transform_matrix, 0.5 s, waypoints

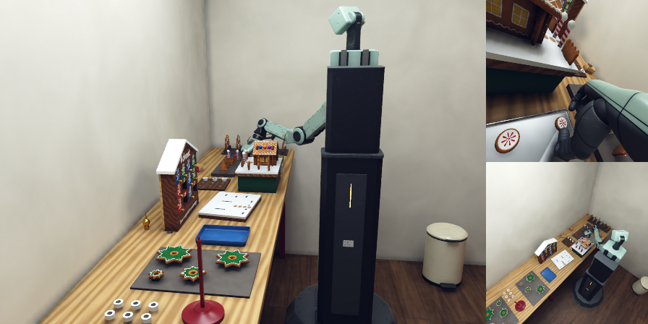R 443 533 887, 0 0 -100, -69 72 0, 26, tips 22 25 129, 22 87 130, 8 52 90, -13 48 80. Base. Camera -1964 172 1611, 95 16 -28, 16 -99 -2
matrix: -0.725 -0.689 0.000 0.443 -0.689 0.725 -0.003 0.533 0.002 -0.002 -1.000 0.887; gripper: 0.026; thumb: 0.022 0.025 0.129; index: 0.022 0.087 0.130; middle: 0.008 0.052 0.090; ring: -0.013 0.048 0.080
base: 0.000 0.000 0.000

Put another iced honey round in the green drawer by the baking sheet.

matrix: -0.724 -0.690 0.004 0.446 -0.690 0.724 0.007 0.536 -0.008 0.003 -1.000 0.850; gripper: 0.025; index: 0.022 0.088 0.130
